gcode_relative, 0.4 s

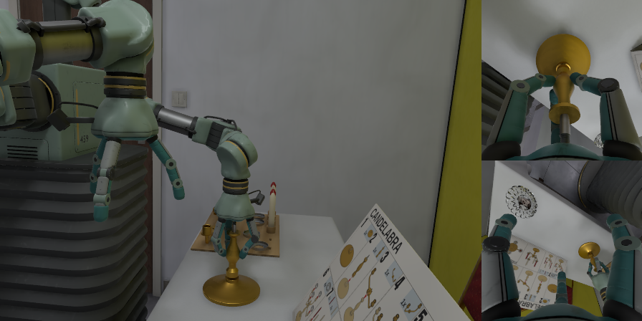R 329 -328 309, 0 0 -100, 0 100 0, 142, tips 0 -82 147, 71 41 147, -71 41 147. L 466 -39 101, -1 1 -100, 99 -16 -1, 26, tips 0 24 146, 15 -11 145, -8 -19 144. Base. Camera 551 -845 464, -9 98 -17, 99 10 4

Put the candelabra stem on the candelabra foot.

T1 G91 G1 X-0.3 Y0.3 Z0.2
T2 G91 G1 X0.0 Y-0.5 Z-0.4 A-0.2 B-0.1 C-46.3 S9.3
T2 M100 (index) 2.9 -0.2 3.2
T2 M100 (middle) -7.8 7.4 2.9
